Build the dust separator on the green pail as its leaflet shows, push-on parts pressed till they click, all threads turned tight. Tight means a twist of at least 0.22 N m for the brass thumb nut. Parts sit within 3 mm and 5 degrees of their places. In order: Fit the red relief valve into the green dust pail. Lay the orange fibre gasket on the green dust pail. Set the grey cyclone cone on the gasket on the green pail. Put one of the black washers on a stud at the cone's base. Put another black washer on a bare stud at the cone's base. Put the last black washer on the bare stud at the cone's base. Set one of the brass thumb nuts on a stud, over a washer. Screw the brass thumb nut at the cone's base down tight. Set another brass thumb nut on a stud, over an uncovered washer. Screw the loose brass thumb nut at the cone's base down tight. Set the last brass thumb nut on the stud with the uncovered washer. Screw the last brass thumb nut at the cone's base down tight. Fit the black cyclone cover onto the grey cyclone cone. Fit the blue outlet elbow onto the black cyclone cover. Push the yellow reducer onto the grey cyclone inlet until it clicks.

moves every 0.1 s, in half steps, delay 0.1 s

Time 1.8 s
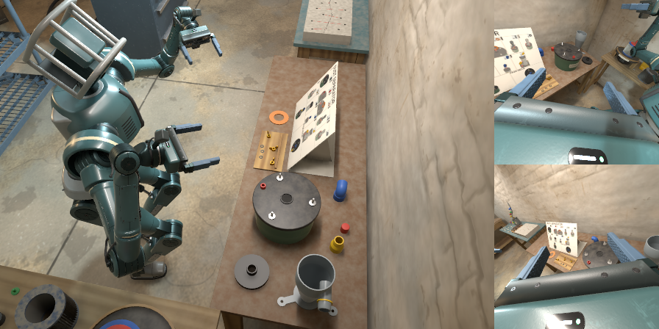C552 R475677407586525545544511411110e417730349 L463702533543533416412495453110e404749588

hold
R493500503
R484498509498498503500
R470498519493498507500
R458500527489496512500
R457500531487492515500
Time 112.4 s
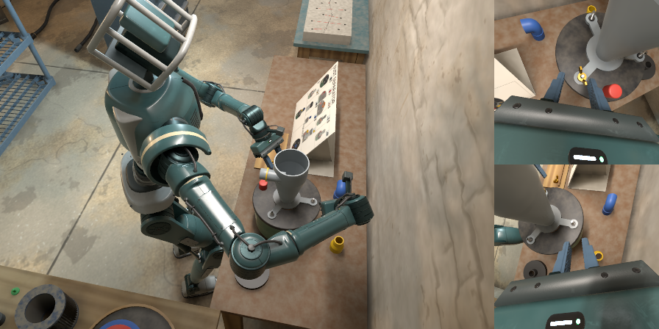C552 R563738396488581558598500521021e501690332 L529759445544578455429500430044e463740527

L504500498501496498500
L503502492500490500500
L501504484500482500500
L500506478500478500496
L499508480500480500500
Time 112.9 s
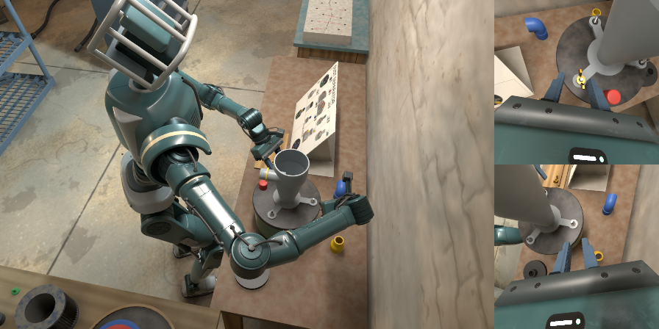C552 R563738396488581558598500521021e501690332 L529759443548578460436500423043e463741524

L500510486500486500496
L500510493500492500500
L498510499500496500496
L500506500
hold
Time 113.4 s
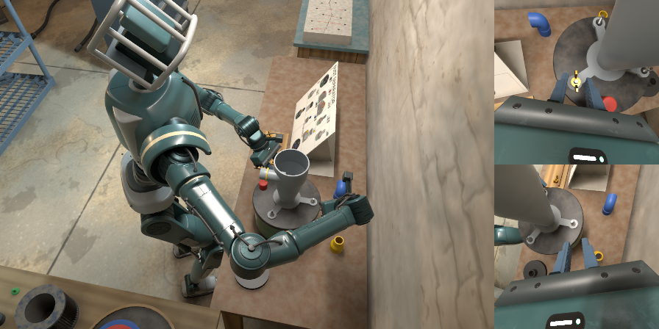C552 R563738396488581558598500521021e501690332 L529762440552578465443500417032e462744519

hold
L500500500500500500496
hold
L500500500500500500496
hold
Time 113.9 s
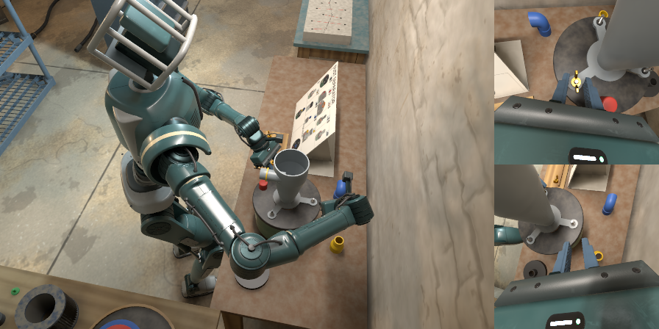C552 R563738396488581558598500521021e501690332 L529762440552578465444500417024e462744519

L500500500500502500496
hold
L500500500500500500496
hold
L500500500500500500496
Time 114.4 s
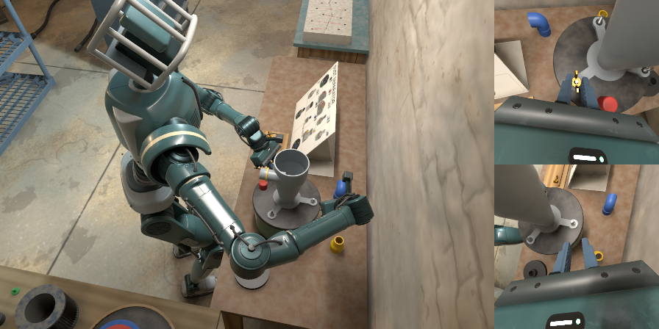C552 R563738396488581558598500521021e501690332 L529762440552578464443500418017e462744519

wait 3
L500500500500506500500
L498500499500512500500
L498500499500520500500
L498500499500526500500
L499500497500528500506
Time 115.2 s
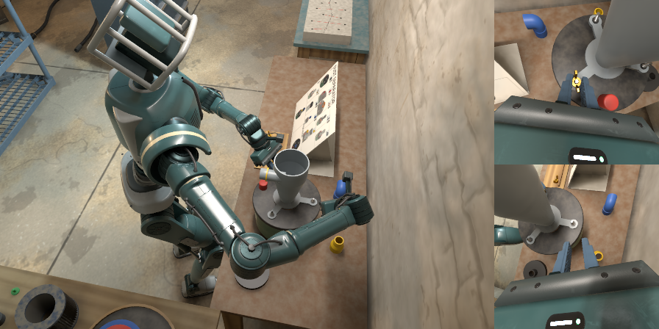C552 R563738396488581558598500521021e501690332 L529762440548578460436500423016e463742522

L499500497500530500500
L499500497500530500500
L498500499500528500500e509488511
L498500499500528500500
L498500499500530500500
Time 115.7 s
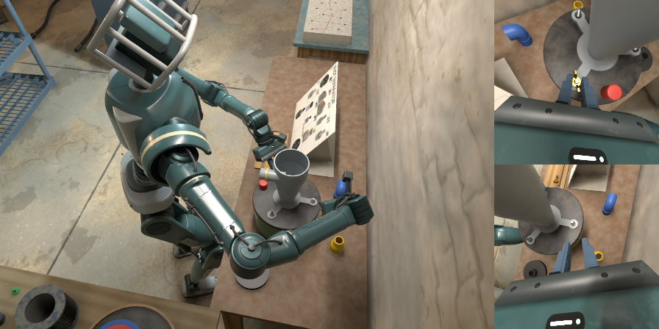C552 R563738396488581558598500521021e501690332 L529762440536578448418500443016e465739527

L498500499500530500500
L498500499502530501500
L498500499502530501500
L498500499500530500500
L498500499500530500500
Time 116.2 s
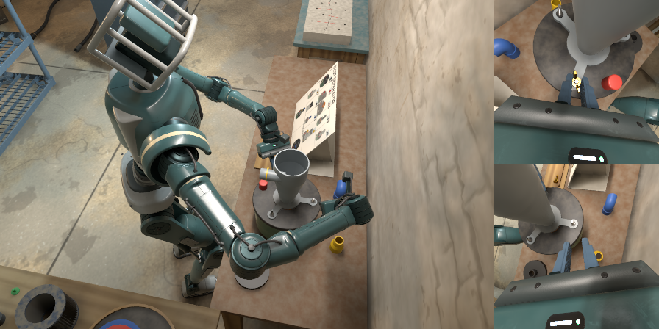C552 R563738396488581558598500521021e501690332 L529762440521578441406500467016e469734528

L498500499499530502500
L498500499501526503500
L500500500502520501500
L500500500500512500506
hold
